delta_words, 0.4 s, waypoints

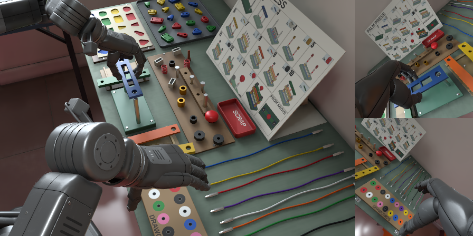R -29 538 323, 0 100 0, 86 0 51, 96, tips 15 -12 123, 21 106 124, 4 106 125, -13 107 122, -28 104 102. L -139 642 739, 1 100 1, -93 1 -36, 30, tips 15 -23 124, 24 -68 126, 6 -69 125, -10 -42 56, -22 -42 51. Camera 784, -1 74 67, 100 1 0

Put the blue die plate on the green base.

R right 0 L down 12 tipnear 1 close 15t502472492i498516496m499513496r500500500l501500501
